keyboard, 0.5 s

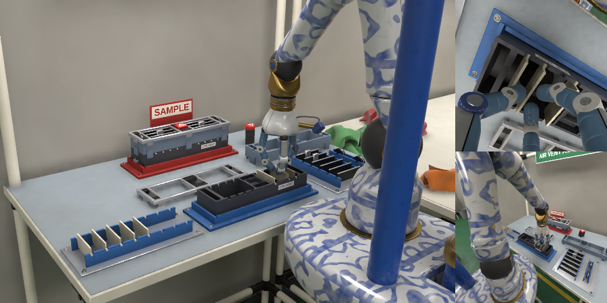R 132 489 1149, -1 100 1, -80 0 -60, 14, tips 0 -15 147, 13 8 146, -13 8 147. Base. Camera 563, 1 37 93, 100 -2 0

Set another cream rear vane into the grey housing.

> a49 r27 s37
